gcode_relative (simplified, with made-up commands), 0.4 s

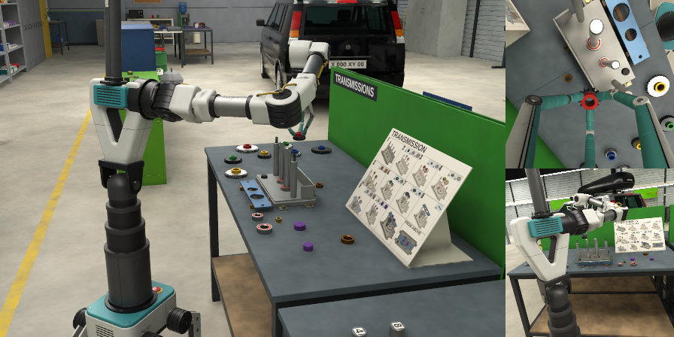R 402 -509 199, 1 -1 -100, 34 94 0, 23, tips 0 -18 198, 15 9 199, -15 10 199. Base. Camera -1268 -1204 665, 84 44 -32, 47 -88 0

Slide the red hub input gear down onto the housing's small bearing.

G91 G1 X-50.7 Y24.4 Z8.5 A0.0 B0.0 C0.0 S8.6
